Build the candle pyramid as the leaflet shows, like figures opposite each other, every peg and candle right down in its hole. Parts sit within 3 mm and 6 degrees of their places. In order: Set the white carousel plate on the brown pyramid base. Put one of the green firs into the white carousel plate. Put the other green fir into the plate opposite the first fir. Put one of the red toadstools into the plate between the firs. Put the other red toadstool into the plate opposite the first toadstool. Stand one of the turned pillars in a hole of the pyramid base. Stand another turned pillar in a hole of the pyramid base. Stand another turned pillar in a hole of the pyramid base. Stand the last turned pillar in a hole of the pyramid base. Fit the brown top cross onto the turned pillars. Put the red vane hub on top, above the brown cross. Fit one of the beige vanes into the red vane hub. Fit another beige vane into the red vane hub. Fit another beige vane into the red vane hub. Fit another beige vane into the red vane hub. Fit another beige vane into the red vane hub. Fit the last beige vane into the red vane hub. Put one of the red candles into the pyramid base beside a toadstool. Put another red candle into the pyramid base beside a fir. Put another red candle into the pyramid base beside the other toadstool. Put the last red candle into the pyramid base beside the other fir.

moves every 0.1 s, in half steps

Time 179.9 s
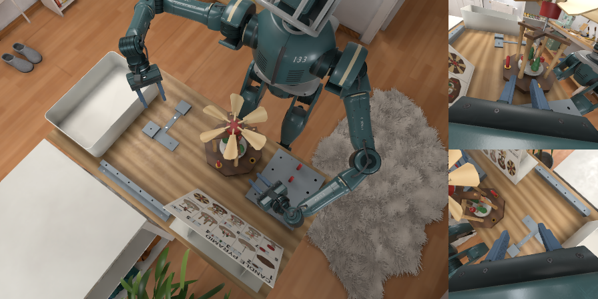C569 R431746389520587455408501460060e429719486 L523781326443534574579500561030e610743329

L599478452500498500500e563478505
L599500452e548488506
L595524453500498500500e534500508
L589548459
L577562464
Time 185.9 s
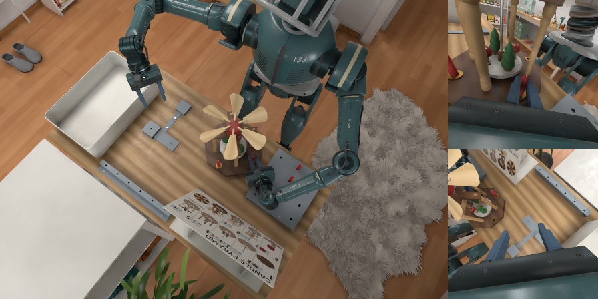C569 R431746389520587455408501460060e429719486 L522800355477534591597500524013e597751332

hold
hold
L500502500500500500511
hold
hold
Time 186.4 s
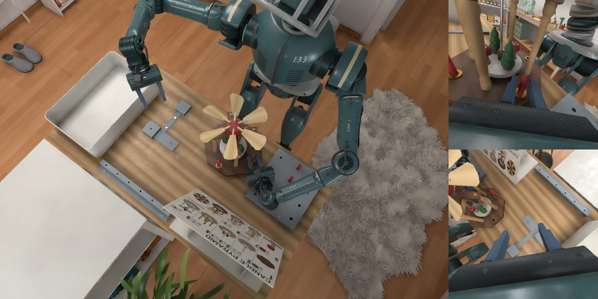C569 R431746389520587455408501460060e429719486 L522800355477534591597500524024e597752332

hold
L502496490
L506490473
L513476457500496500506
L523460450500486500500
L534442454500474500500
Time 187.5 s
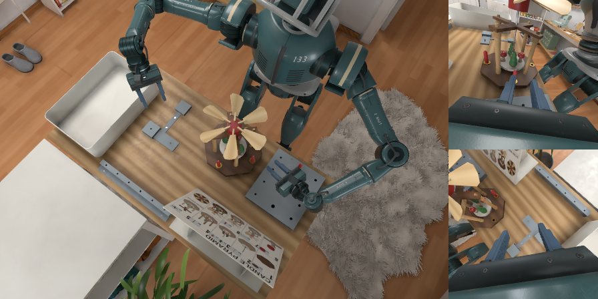C569 R431746389520587455408501460060e429719486 L541781339440535572577500564030e635739335

L590510463500450500500
L589526464500450500500
L581542465500450500500
L571554469501452501500
L554558476500460500500
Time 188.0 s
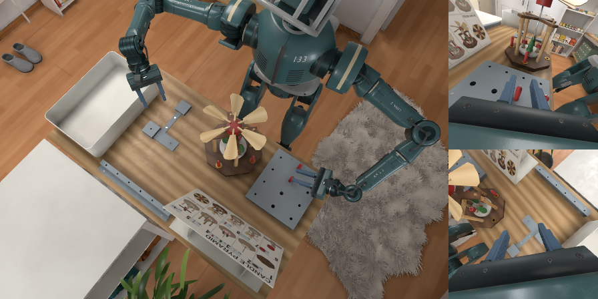C569 R431746390520587455408501460060e429719486 L563789330414534538540501591030e659733352

L535546485500474500500
L519530491500484500500
L509514495
hold
hold
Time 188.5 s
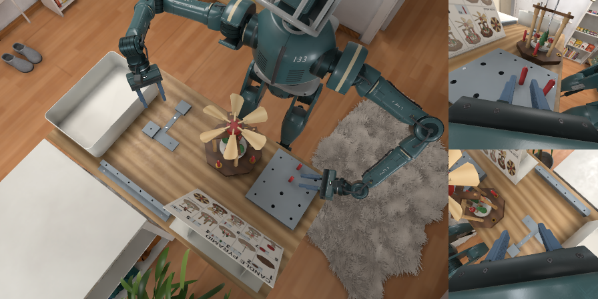C569 R431746389520587455408501460060e429719486 L568796327410534526528501596030e661733355

hold
hold
hold
L499498501
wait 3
L484508506
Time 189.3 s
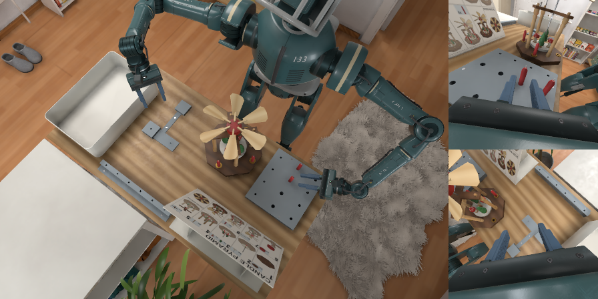C569 R431746389520587455408501460060e429719486 L568796327410534526528501596030e661733355

L467514511
L457518514
L458516513
L470512511e485508486
L481506506
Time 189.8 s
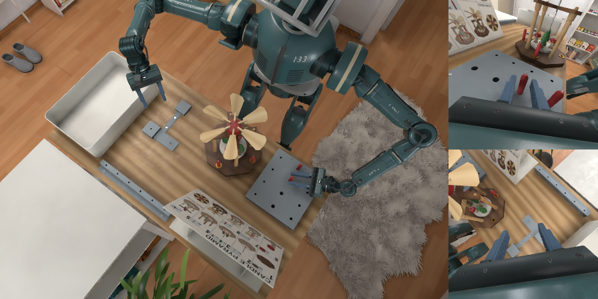C569 R431746389520587455408501460060e429719486 L559800330410534526528501596030e657737351

L493502501500498500500
hold
hold
L500500500500500500470
hold
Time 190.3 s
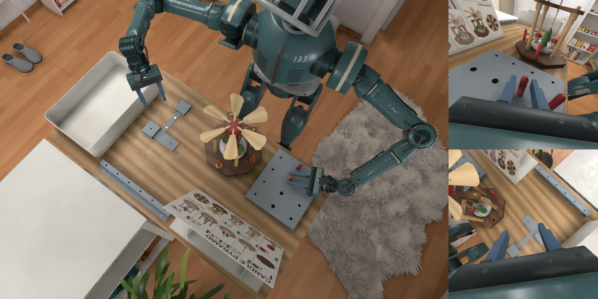C569 R431746389520587455408501460060e429719486 L558800331409534525527501596027e657737351

hold
hold
hold
hold
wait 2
L500492500
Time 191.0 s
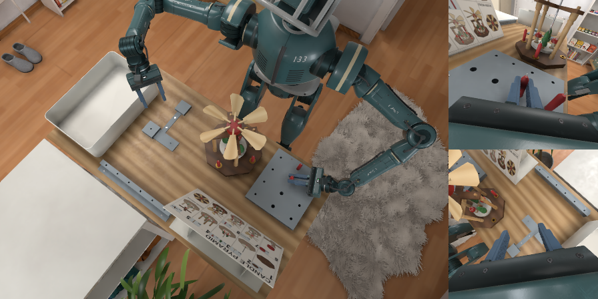C569 R431746389520587455408501460060e429719486 L558800331409534525527501596013e657737351

L500482500
L500474500
L499470501
L495462512
L488456529500498500500
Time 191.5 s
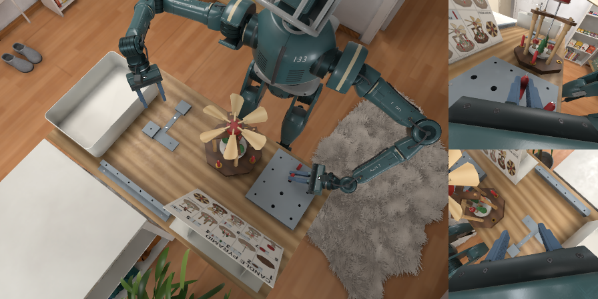C569 R431746389520587455408501460060e429719486 L557792332409534525527500596013e659734353

L474460558500496500500
L462470584500496500500
L456478598500494500500
L454482599500494500500
L449486596500494500500
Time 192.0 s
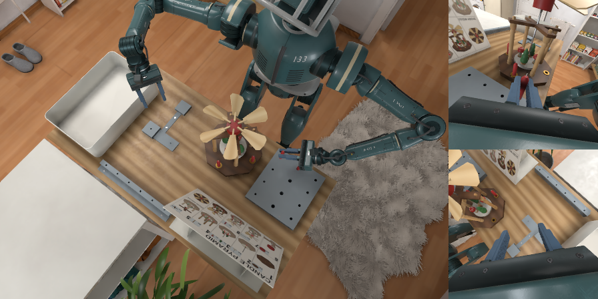C569 R431746390520587455408501460060e429719486 L548786352409535521523501597013e662731356

L442490594500494500500
L434498591500494500500
L428504585500494500500
L425512575500494500500e413564444
L421516570500494500500
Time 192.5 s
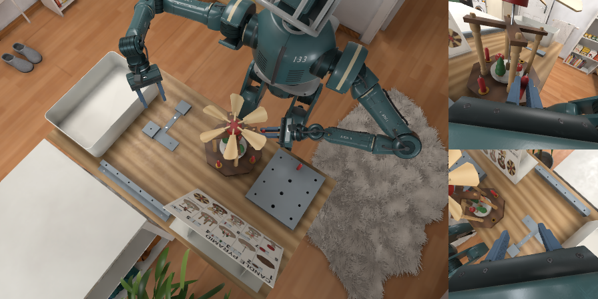C569 R431746389520587455408501460060e429719486 L528787377408535516517500599013e648743344

L424518568500494500500
L430520560500494500500
L452526540500494500500
L476528521
L493520507
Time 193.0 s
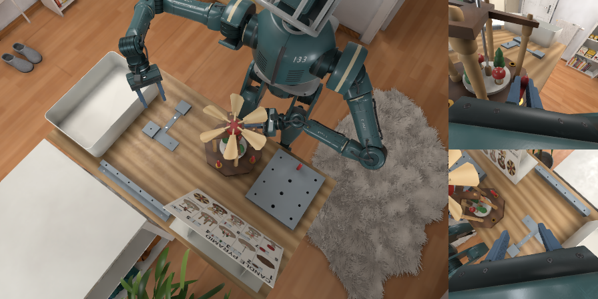C569 R431746389520587455408501460060e429719486 L515792388407535512513500599013e627760341

hold
hold
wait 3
L501500499
hold
hold
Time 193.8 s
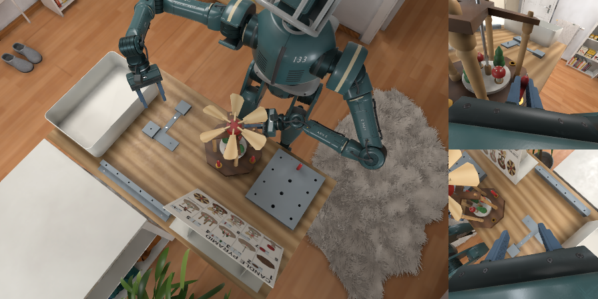C569 R431746389520587455408501460060e429719486 L515793388407535512513500599013e627761341

hold
L500506500
L497512500
L497512500
L500512500
L500512500
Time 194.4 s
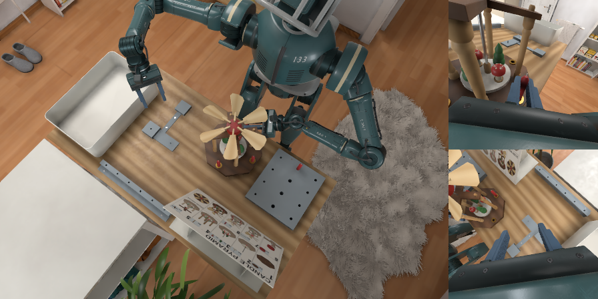C569 R431746389520587455408501460060e429719486 L514795388407535512513500599013e627762342

L500514500
L500516500
L500518500
L500520500
L500518500
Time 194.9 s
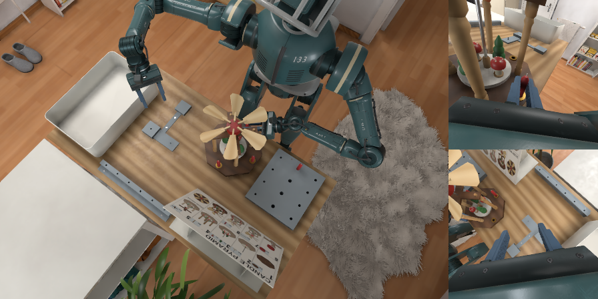C569 R431746389520587455408501460060e429719486 L514799388407535512513500599013e628764344

L500510500
hold
hold
L500504500500500497511
hold
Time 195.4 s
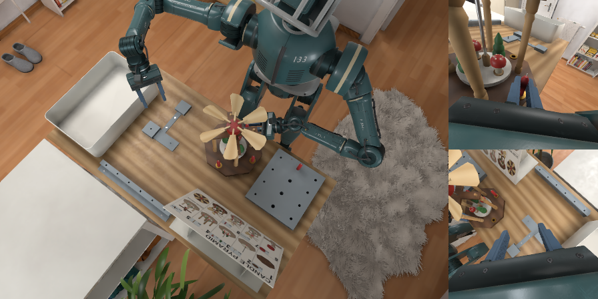C569 R431746390520587455408501460060e429719486 L514801388407535512513500599017e628765344

hold
hold
L510496499
L529488496
L549480483501498501506
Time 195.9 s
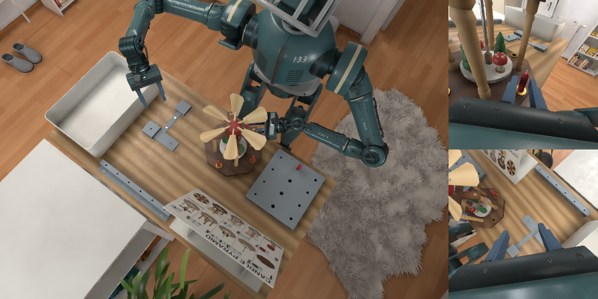C569 R431746389520587455408501460060e429719486 L518800388407535512513500599028e630763344

L563474466501496501500
L567472443500494500500
L563468423500492500500
L559468413499490501500
L558468409500488503500
